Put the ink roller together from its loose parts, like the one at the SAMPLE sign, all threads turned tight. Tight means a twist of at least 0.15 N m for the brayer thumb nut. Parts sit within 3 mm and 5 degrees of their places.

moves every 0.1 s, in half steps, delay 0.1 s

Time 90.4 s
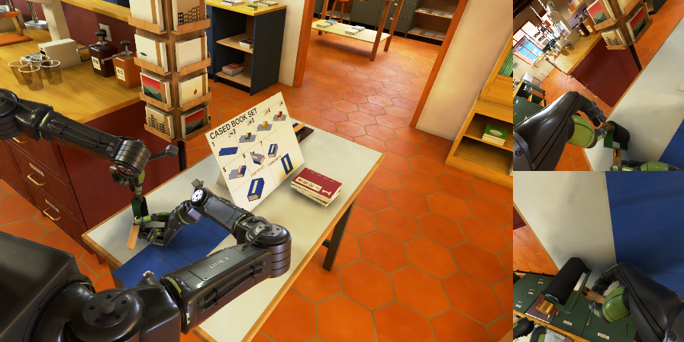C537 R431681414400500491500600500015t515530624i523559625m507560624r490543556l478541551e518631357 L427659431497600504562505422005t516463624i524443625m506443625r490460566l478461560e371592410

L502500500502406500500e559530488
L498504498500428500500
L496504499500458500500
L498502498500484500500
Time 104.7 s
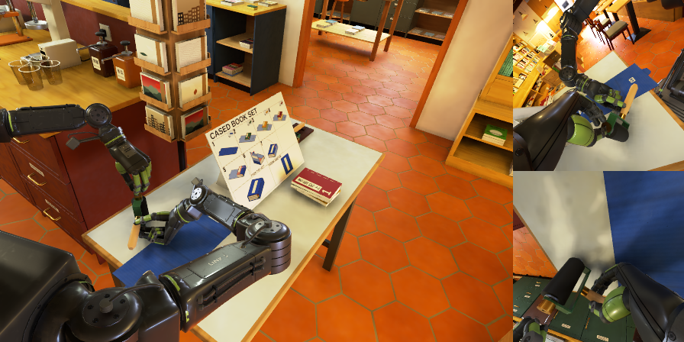C537 R432681414400504491504600499015t515530624i524559625m508560624r490543556l478541551e518629357 L426659431504600498409504540006t515464625i523443625m506442625r490460566l478461560e337607412

L499496496502428498500e470444481
L501496496500438498500e493426481
L502498498500440498500
L500498498500442500500
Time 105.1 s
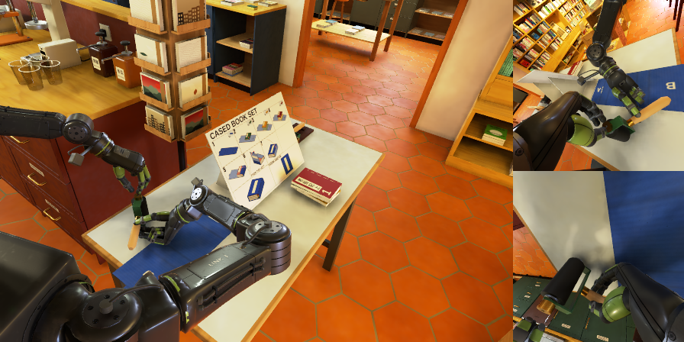C537 R432681414400504491504600499015t515530624i524559625m508560624r490543556l478541551e518629357 L426659431505600501401505485006t515464625i523443625m506442625r490460566l478461560e330595407

L499498496500444500500e522450488
L501498494500448500500e514490500
L501498496500446500500e506522511
L502498500500430500500e518542521
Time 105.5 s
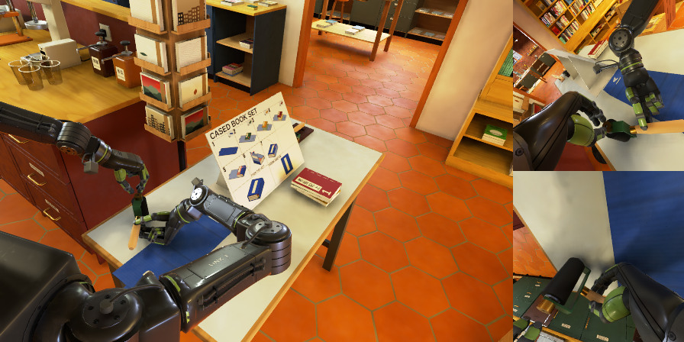C537 R432681414400503491504600499015t515530624i524559625m508561624r490543556l478541551e518629357 L426659431504600503415505447006t515464625i523443625m506442625r490460566l478461560e333584405

L502496500502410500500
L504498497502396498500
L506496497502390498500e607488511
L504498497500388500500
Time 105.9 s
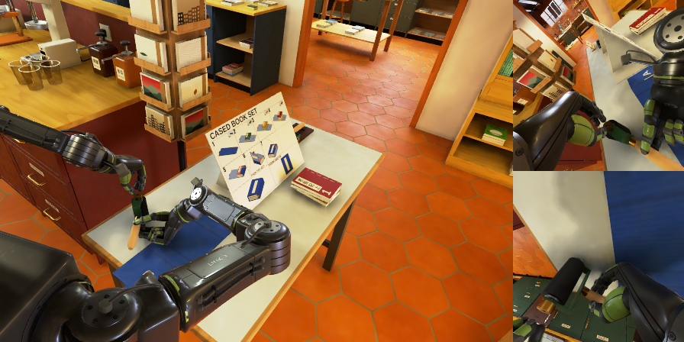C537 R432681414400504491504600499015t515530624i524559625m508560624r490543556l478541551e518629357 L426659431502600504462505408006t515464625i523443625m506442625r490460566l478461560e343589409

L502498498500388502500e619498499
L502498498500386502500e616502491
L502498498500386500500e605510487
L500502498498388500500
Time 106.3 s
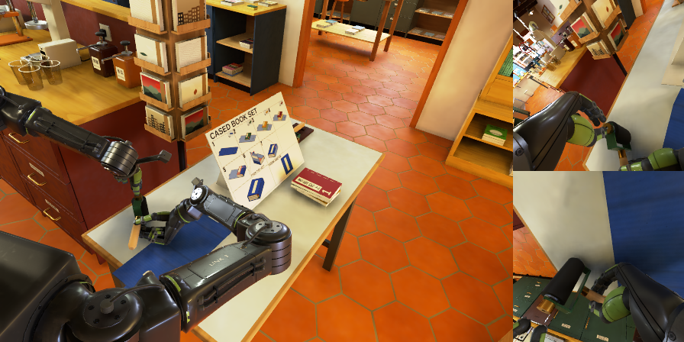C537 R432681414400503491504600499015t515530624i524559625m508560624r490543556l478541551e518629357 L427659431498600505543505410006t515464625i523443625m506442625r490460566l478461560e367588409

L498504498498388500500e581532487
L500504498500402500500e561538490
L500502498500424500500
L498502498500454500500
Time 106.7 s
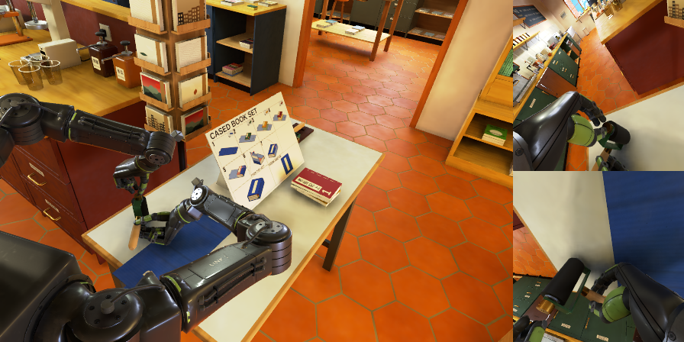C537 R432681414400503491503600499015t515530624i524559625m508561624r490543556l478541551e518629357 L427660431495600502595505469006t515464625i523443625m506442625r490460566l478461560e383594407

L496500499
hold
hold
hold
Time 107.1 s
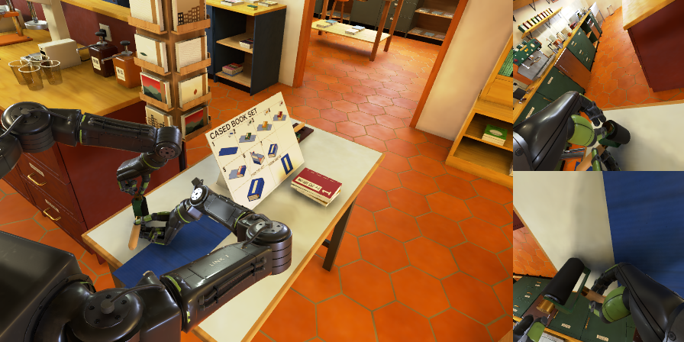C537 R432681414400503491504600499015t515530624i524559625m508560624r490543556l478541551e518629357 L427660431495600501599506489006t515464625i523443625m506442625r490460566l478461560e386598407

L500506500500500500500
L500514498e505520503
L500518498e503524504
L500516498500504500500e503522504
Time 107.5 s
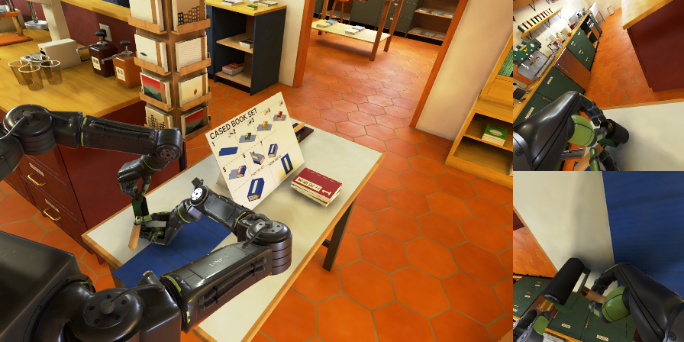C537 R432681414400503491503600499015t515530624i524559625m508560624r490543556l478541551e518629357 L427663431494600500599506489006t515464625i523443625m506442625r490460566l478461560e386599407

R498496498500500498500 L499512496500522498500e491508506
L499512496500548498500e483484505
L500512498498578498500t501500499e470460503
L497512496498602500500e450456506
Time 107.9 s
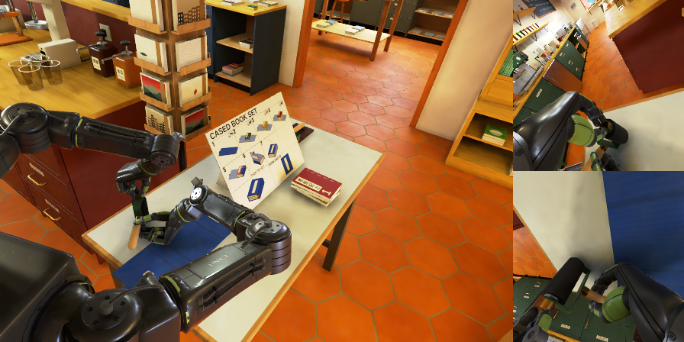C537 R432680414401504491504600499015t516530624i524559625m508561625r490543556l478541551e518628357 L427663431495600503594506466006t515464625i523443625m506443625r490460566l478461560e384599408

L495512495498614500500e427472514
L495512495498614500500i501499501e412484516
L495512495496614501500e403484512
R500498498500500498500 L495512495496616501500i501498501e392490508
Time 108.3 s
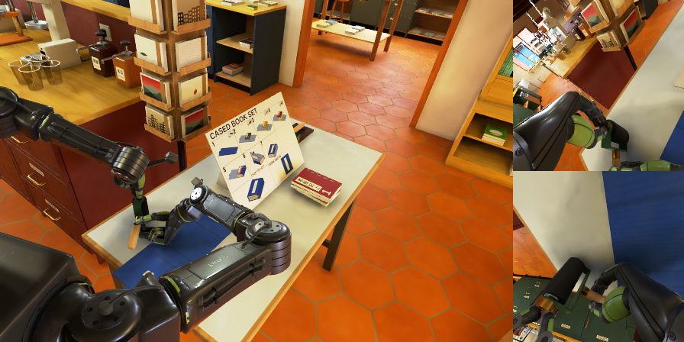C537 R432680414400504491504600499015t516530624i524559625m508560625r490543556l478541551e518629357 L427663431498600506539507408005t515464624i523444625m506444625r490460566l478461560e370591409

L495512495496616501500i501497501e383500503
L493512495498614500500m500498502e384510497
Rt504529489m498485492 L491512495498606502500e395516493
L491512495498600502500i501496501e415514490
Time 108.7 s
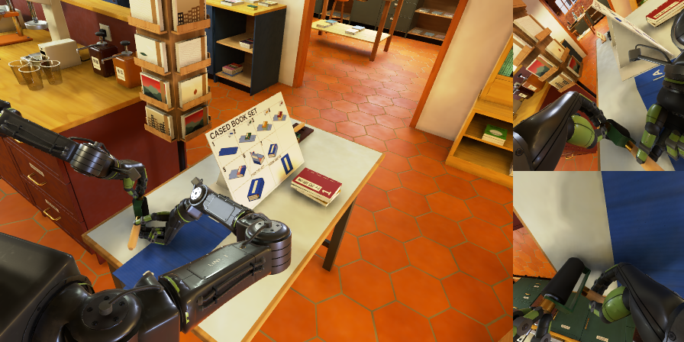C537 R432680414401505491505600499015t515531624i524559625m508561625r490543556l478541551e518628357 L426663431502600506459506409005t516464624i523444625m506444625r490460566l478461560e346589410

L493512495496588501500t499500501e442510489
L495514495496570501500e466502491
L495514497498558502500i501497501m501497501
L495512497498554502500i501500500
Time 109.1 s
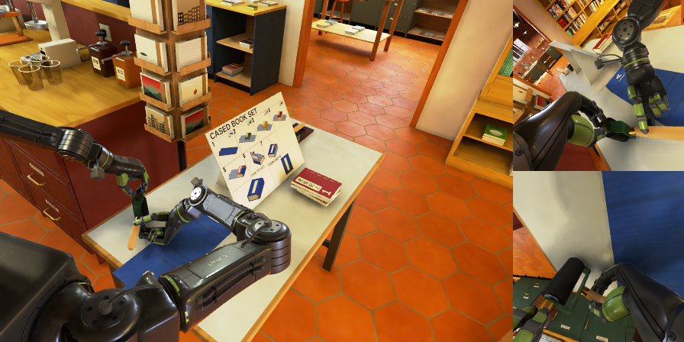C537 R432680414401505491505600499015t516530624i524559625m507561625r490543556l478541551e518628357 L426663431504600503415505448006t515464625i524441626m506445624r490460566l478461560e333590407

L496510499498554500500i500501500e483544509
L496510499498556500500t500500499i499502499m500495503
L496510499498558500500i499502499m500494503
L497510496498558500500i499503499
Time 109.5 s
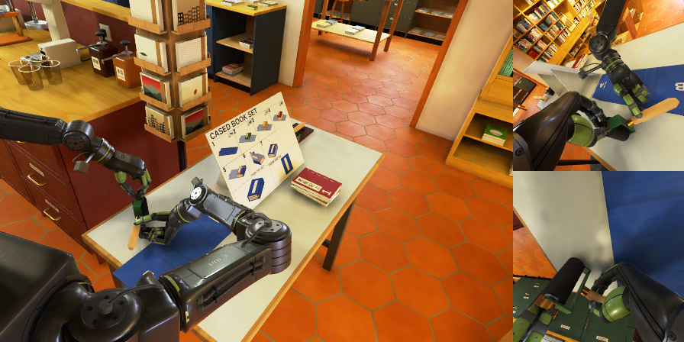C537 R432680414401505491505600499015t516530624i524559625m507561625r490543556l478541551e518628357 L426663431505600501401505485006t515464624i524440626m506445624r490460566l478461560e330596408

L497510496498564500500m501493503
L498510498498580502500m501493504
R500498500 L500510500498592502500i499503499m501492504e570548521
L500510498498604502500e599532520
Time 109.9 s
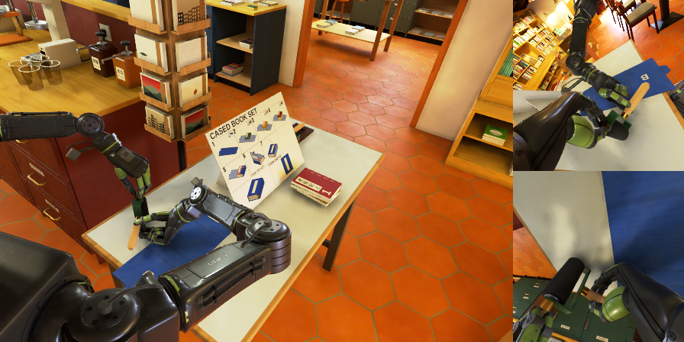C537 R432680414401505491505600499015t516531624i524559625m507561625r490543556l478541551e518628357 L426663432505600499407505537006t515464624i524441626m506445624r490460566l478461560e334609411

L500512498498610502500i500504499m500491504e620524515
L501512496498616502500t500500501i500505499m500490505e639520506
L501512496498612502500e640512491
L499510496498592502500i500504499e621502484
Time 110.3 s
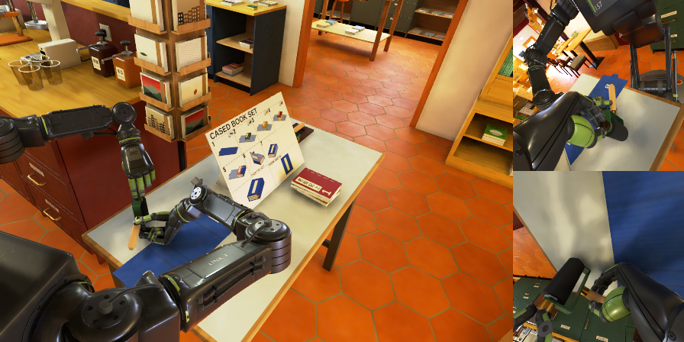C537 R432680414401505491505600499015t515531624i524559625m507561625r490543556l478541551e518628357 L427663432503600495462505592005t515464624i524442626m506445624r490460566l478461560e358613414

L497510496500566502500m501488505
L495510497500538502500i499504499
L495510497m501487505
Lt498500499
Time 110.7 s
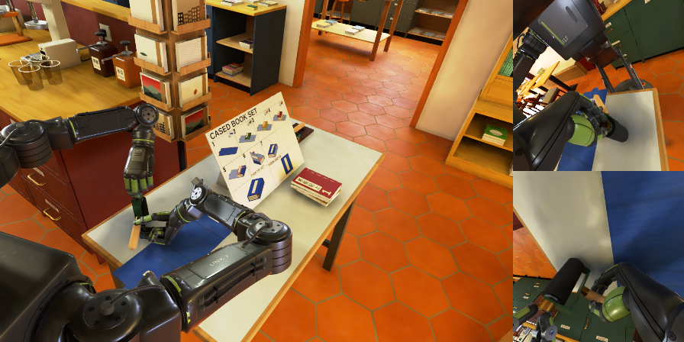C537 R432680414401505491505600499015t515531624i524559625m507561625r490543556l478541551e518628357 L427663432501600494501506600006t516464625i524443625m506444624r490460566l478461560e376613412

Lt498499499m501488505
hold
L498508498
L498502498m501490505
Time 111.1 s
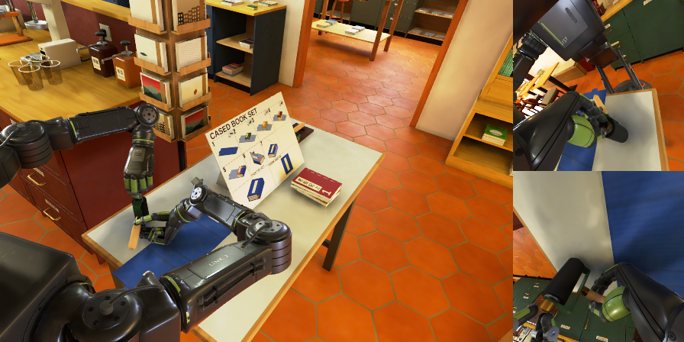C537 R432680414401505491505600499015t516531624i524559626m507561625r490543556l478541551e518628357 L427663432500600494502506600006t514464624i524444625m506442625r490460566l478461560e376613412

L497496496i500502499
L497492496m501490505
L497488496t501500500i500499500m501493503
L497480496502500500500i500497501m499506497
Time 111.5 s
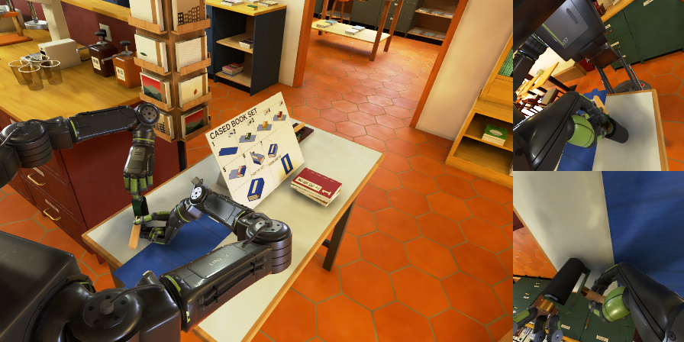C537 R432680414401504491505600499015t516530624i524559625m507561624r490543556l478541551e518628357 L427662432500600494502506600009t514464624i523446624m507433630r490460566l478461560e376613412

L497472496m499509496
L497462496m499508496
L496462499500494500500
L490472502500484500500
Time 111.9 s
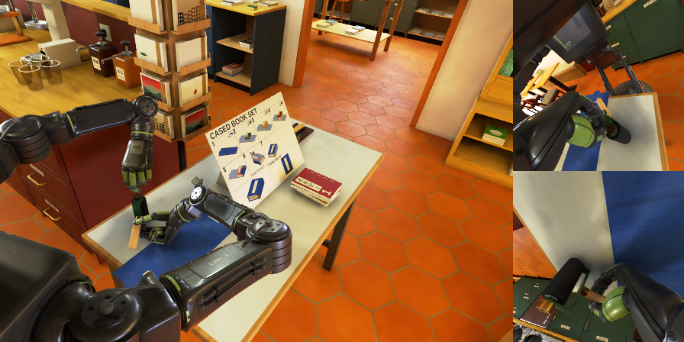C537 R432680414401505491505600499015t516530624i524559625m507561624r490543556l478541551e518628357 L427655432500600495501505600006t515463624i523443625m506442626r490460566l478461560e376610412

L480478503500470500500
L472474505500456500500e433486511
L469470507502448500500e418482507
L469470507502446500500e417484503
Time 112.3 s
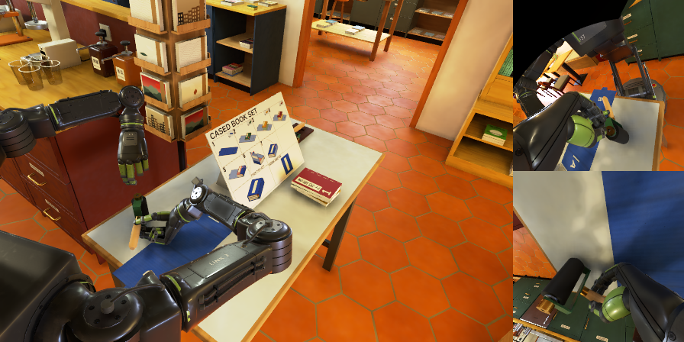C537 R432680414401505491505600499015t516530624i524559625m507561624r490543556l478541551e518628357 L423650433501600495475505597006t515463624i523443625m506442625r490460566l478461560e366607413

R500496498501498494500 L470470505500446500500e421488499
R502492500502496486500 L471468507500446500500e422488494
R500488502506492475500 L471470507500446500500e425484490
R502488502508488464500 L469470507502446500500
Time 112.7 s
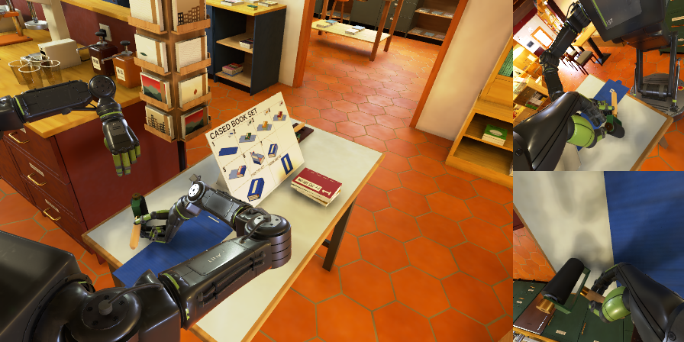C537 R432680414401512489512599500015t516530624i524559626m507561624r490543556l478541551e518626358 L417644435502600497439504579006t515463624i523443625m506442625r490460566l478461560e348604413

R504488499509486458500 L468470505502446500500
R504488499511486456500 L469470507500446500500
R504492501511486456500 L469476507500446500500
R504494501513486455500 L467486507500446502500e437486474
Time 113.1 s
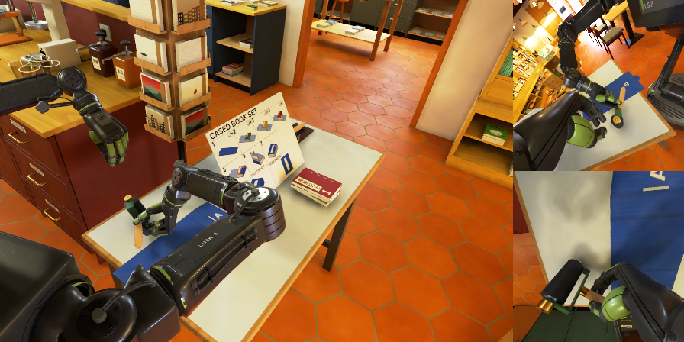C537 R433679414411542481541591510015t516530624i524559625m507560624r490543556l478541551e513613364 L410638437503600498413504549006t515463624i523443625m506442625r490460566l478461560e332600409

R504496499515486455500 L463492508500446502500e441482471
R504498497515486457500 L461496510500448500500
R502500498515486457500e445446523 L461496510502446500500
R504502497518486459500 L461496510502446502500
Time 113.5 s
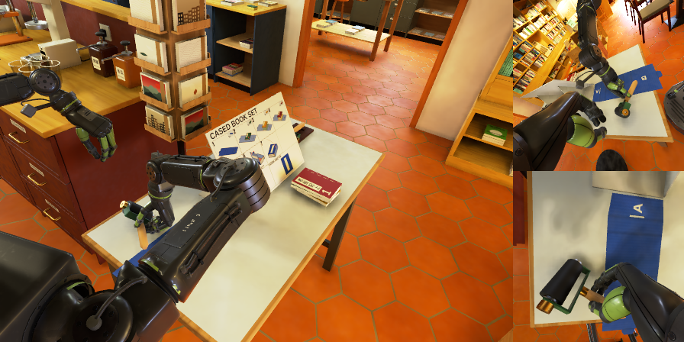C537 R434680415432570478566571525015t516530624i524559625m507560624r490543556l478541551e503600369 L402637439503600499401503510006t515463624i523443625m506442625r490460566l478461560e318597403

R503504495520486458500m498486493 L461496508500446502500
R505508493520486458500e454484518 L463498508500446502500
R505508495520488462500e468510517 L463498508500446500500
R505508495520488464500m499487494e478520516 L463498510500446500500
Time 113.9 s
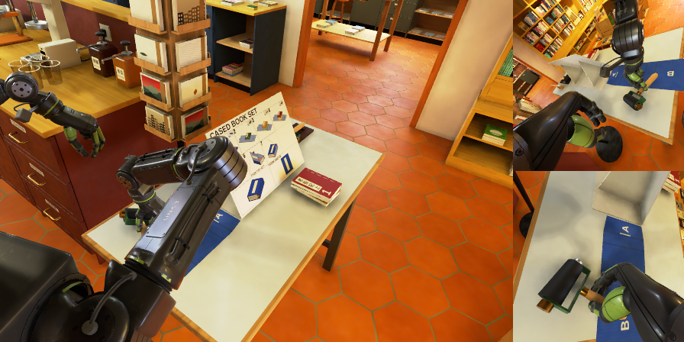C537 R436683414460590484581543541015t516530624i524559625m506560624r490543556l478541551e492592373 L393637442502600501405502470006t515463624i523443625m506442625r490460566l478461560e308595396

R505508495521488466500e478522516 L463496510500446502500
R505508495519488470500e478520514 L463496510500446502500
R507508495518490473500e480524513 L463498508500446502500
R509508494518492475500e480528513 L461498508498446500500
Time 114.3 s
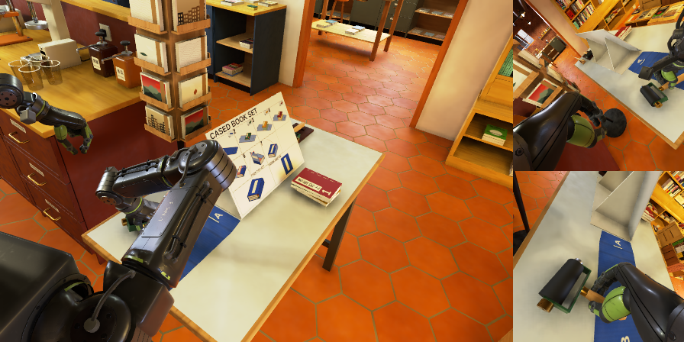C537 R438685414484599496584516553015t516530624i524559625m505560624r490543556l478541551e487596377 L385637444501600501424502435006t515463624i523443625m506442625r490460566l478461560e302594390

R507508495517492479500e482526511 L463496510498446500500
R505506495513494482500e485520509 L463496510500446500500
R504502497508496489500t503530488m500488495 L463496508500446502500
L461496510500444502500
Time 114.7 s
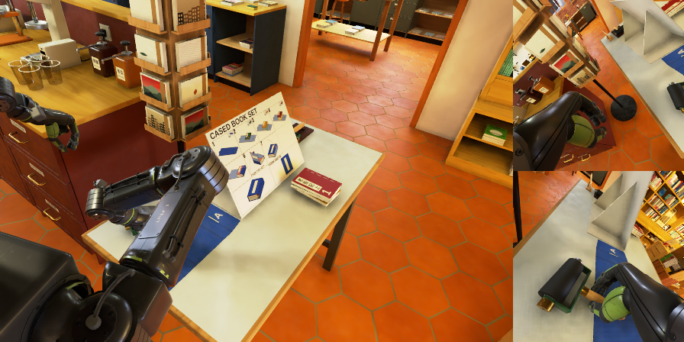C537 R440687414499600506582497557015t516530624i524559625m505560624r490543556l478541551e483601379 L376637447501600501456501410006t515463624i523443625m506442625r490460566l478461560e299593386

L467498509500452500500
L477498506500464500500e506488501
L486498502500476502500
L496496499
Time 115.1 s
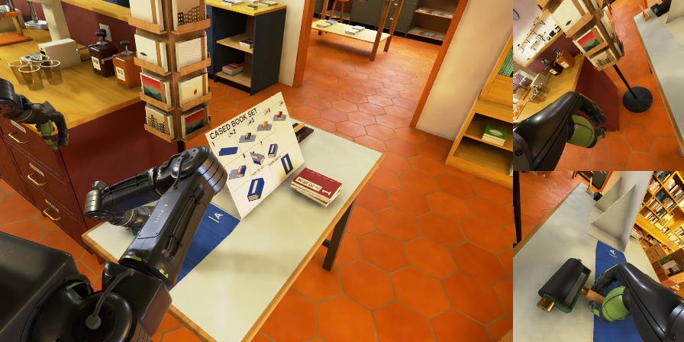C537 R440687414500600507582496558015t516530624i524559625m506560625r490543556l478541551e482602379 L370637449501600500484500401006t515463624i523443625m506442625r490460566l478461560e299591386

R502498498502500500500
hold
hold
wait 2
R504498497 L505496495
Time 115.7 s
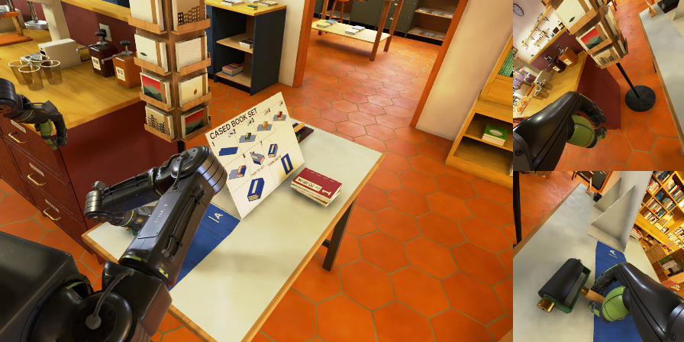C537 R440687414500600507582495558015t515530624i524559625m506560625r490543556l478541551e482602379 L369637449500600500489500401006t515463624i523443625m506442625r490460566l478461560e300590386

hold
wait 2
Lt500501501i500498501
Lt499510503i500487503m500505496
Lt499527503i499470503m499516478
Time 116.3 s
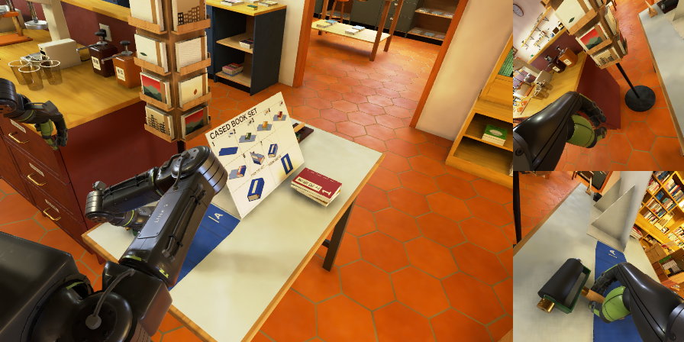C537 R440687414500600507582495558015t515530624i524559625m506560625r490543556l478541551e482602379 L369637449500600500489500401007t515464624i523442626m506442625r490460566l478461560e300590386

Lt500539500i493461499m499515461
Lt501537496i494467495m500507461
Li494482495m501498473
hold
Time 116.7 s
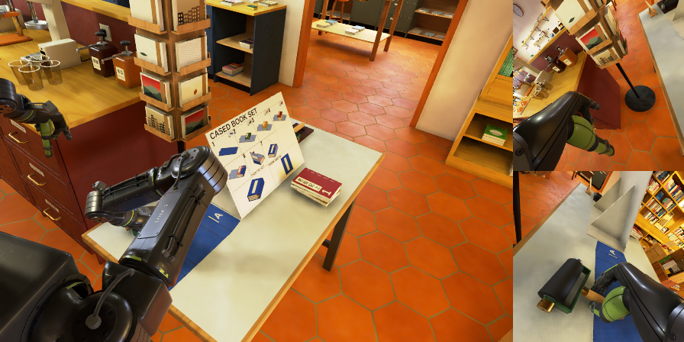C537 R440687414500600507582495558015t515530624i524559625m506560625r490543556l478541551e482602379 L369637449500600500489500401056t515502626i518403627m505459586r490460566l478461560e300590386

Li498495498
hold
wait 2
R501498496t501518494i499491497m499492496 Lt500486501i500510501
Rt500503499i500498499m500499499 Lt500484501i500512501
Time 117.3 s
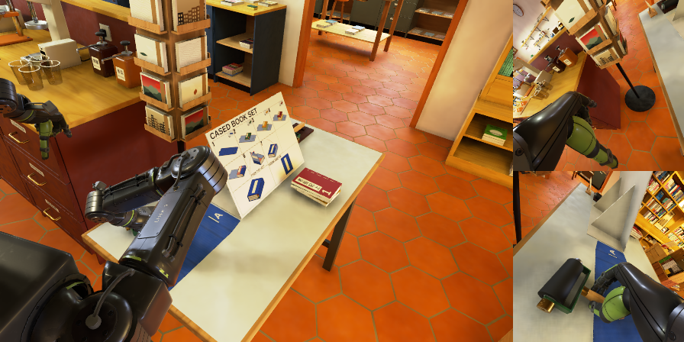C537 R440687414500600507582495558015t515530624i524559625m506560625r490543556l478541551e482602379 L369637449500600500489500401070t515512623i515397625m506456574r490460566l478461560e300590386

Rt500498500i500502500m500502500 Lt500486500i500512500
Rt500497500i499504500m500504500 Lt500488500i500510500
Rt500493500i500509500m500508500r500499501l500499501 Lt500486500i500511500
Rt500483500i500519500m500517501r500500503l501498503 Lt500486500i500511500
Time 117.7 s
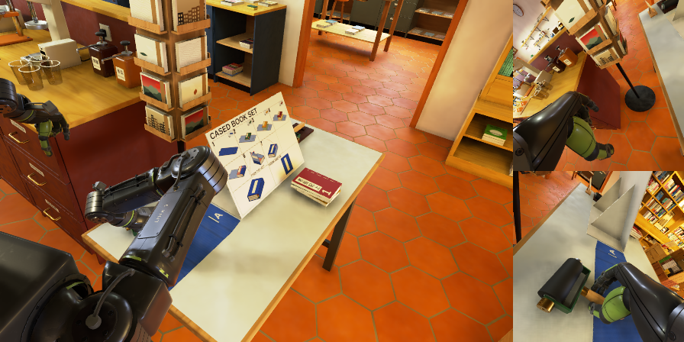C537 R440687414500600508582495558020t515527624i524561625m506563625r490543556l478541551e482602379 L369637449500600500489500401045t515494624i515412626m506456574r490460566l478461560e300590386

Rt500487500i500516500r500499504l501498505 Lt500489500i500511500
Rt500493500i500509500r500497504 Lt500501500i500502500
Rr500498505 Lt501492498i501511498m500500498r500499498l501500499
Rr499500504l500501503 Lt500498500i500505500m500500501r500499500l501500500
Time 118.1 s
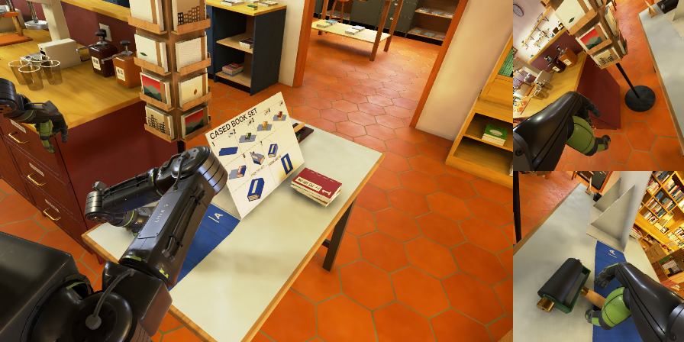C537 R440687414500600508582495558051t515514624i524579626m506579626r490541560l479539555e482602379 L369637449500600500489500401025t515481624i515424626m506456574r490460566l478461560e300590386

Rt500501500r499501503 Lt500497500m500500501
Rr500500502l500500502 Lt500495500i500505499m500500501r500501500
Rl500500501 Lt499500501i499500500
Rr500499501
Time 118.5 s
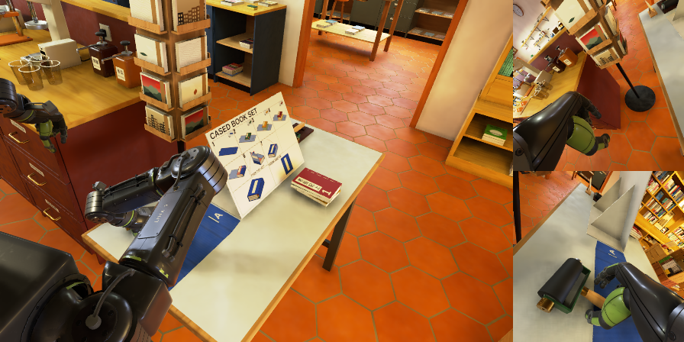C537 R440687414500600508582495558051t515514624i524579626m506580626r490541565l478540558e482602379 L369637449500600500489500401018t516477624i516430625m506456574r490460566l479461559e300590386

Rl500500501
Rr500500501 Lr500499500
R502496498 L507502493498498498500
R502488498e510506498 L524512484496492499500
R502476498e516508497 L544526473494484499500
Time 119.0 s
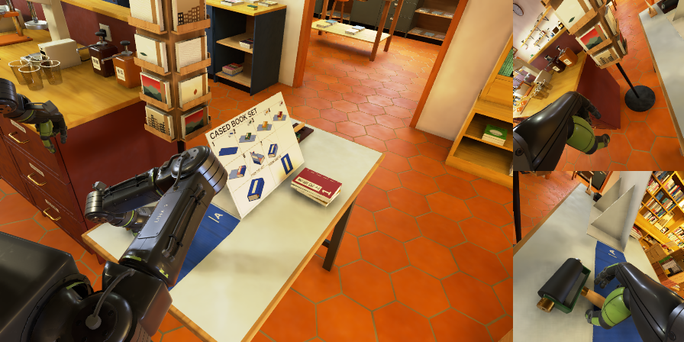C537 R440687414500600508582495558050t515514624i524579626m506580626r490540566l478540559e482602379 L370637448500600500489500401020t515478625i515429626m506456574r490460566l479461559e300590386

R502464498e517502495 L565540461490474500500
R508458497500496500500 L575548453486468498500
R519460493498490500500 L581552450486468498500
R534456484498480500500 L579550451487468496500e587488547
